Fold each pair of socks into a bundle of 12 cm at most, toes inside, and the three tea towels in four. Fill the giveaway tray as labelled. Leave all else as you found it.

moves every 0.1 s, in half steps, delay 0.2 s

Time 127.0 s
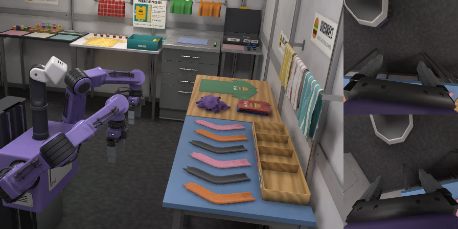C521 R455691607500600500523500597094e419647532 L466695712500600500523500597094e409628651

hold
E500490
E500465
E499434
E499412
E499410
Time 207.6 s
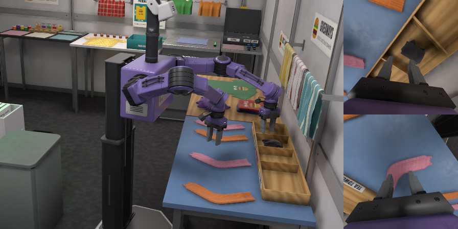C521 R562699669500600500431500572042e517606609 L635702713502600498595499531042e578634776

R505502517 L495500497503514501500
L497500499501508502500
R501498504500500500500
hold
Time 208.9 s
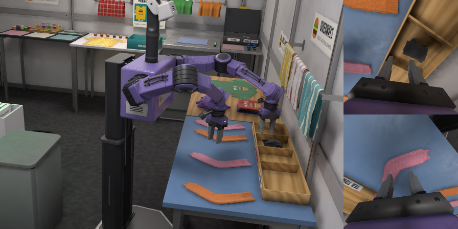C521 R563699673500600500434500575042e520606612 L634702713499600500598501519042e578627771

Le487454466
Le485458465
Le484460461
L500498500500500500497e482464457
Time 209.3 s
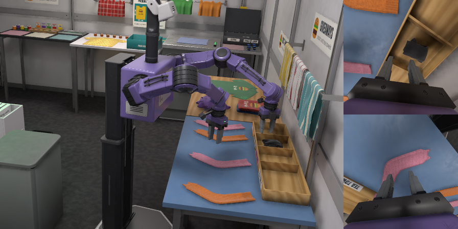C521 R563699673500600500434500575042e519606612 L634702713499600500598501519042e576621767

R505500509500504500500 L498498494500504500500e485474465
R511502522500508500500 L496498487502508499500
R519504542500512500500 L490500476502514499500
R527506561500516500500 L487500466500520500500
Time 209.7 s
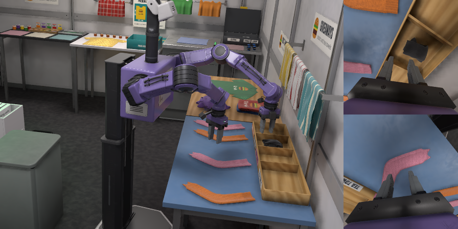C521 R564699673500600500435500576042e520606612 L634702712499600500598501518039e573614760

R533506573500518500500e545504563 L483502459500524500500
R535508577500520500500e544508568 L482502455500526500500
R535508577500522500500e540510569 L481500453500526500500
R534508575502522499500e537510570 L481500452500526500500
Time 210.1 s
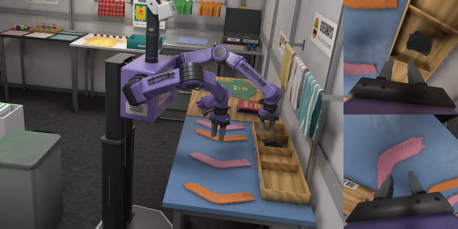C521 R569700684500600500443500582042e526605621 L632702706500600500600500506039e573615756

R534508575502520499500e533512571 L481500453499524498500
R535506577499520498500e531516572 L481500453499524498500
R537506577499520498500 L482500455500526500500
R537506577499520498500 L482500455500526500500
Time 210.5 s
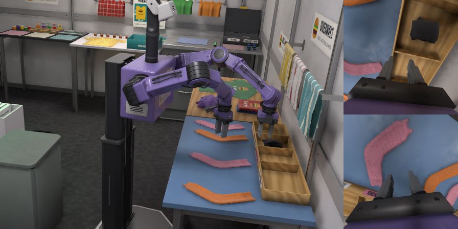C521 R575702698499600500454500589042e533607634 L629702698500600500599500490039e572616752

R536508575502520499500 L482500455500526500500
R534508575502520499500 L482500455500526500500
R533508571502520499500 L482500457500524500500
R530506564499518498500e510530564 L484500461500522500500
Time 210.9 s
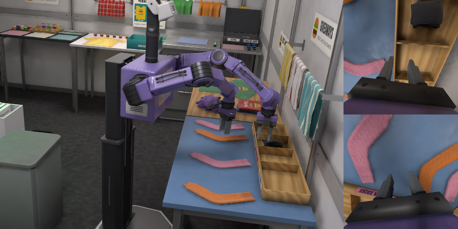C521 R582703713499600500467500594042e538612651 L625702689500600500596500472039e571619746

R524504551499514498500 L488500468499516498500
R518502538501510497500 L490500476500512500500
R512502524502508499500 L495500485500508500500
hold
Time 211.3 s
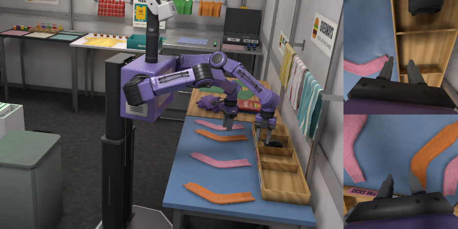C521 R586704723500600499476500597042e539617662 L623702683500600500592500461039e569621742

hold
L500498500
hold
hold
hold
